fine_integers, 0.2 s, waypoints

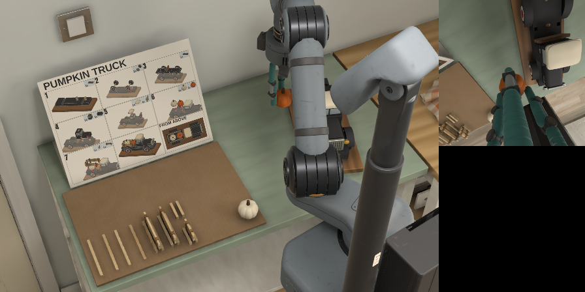R 577 -158 201, 0 0 -100, 5 -100 0, 48. Base. Camera -516 731 1519, 58 -36 -73, -55 -83 -2
57679,-15781,20065,-31402,-778,38,4826,0,0,0

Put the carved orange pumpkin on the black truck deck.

59497,-25562,21340,-31471,-758,-9,3514,2,5,-1
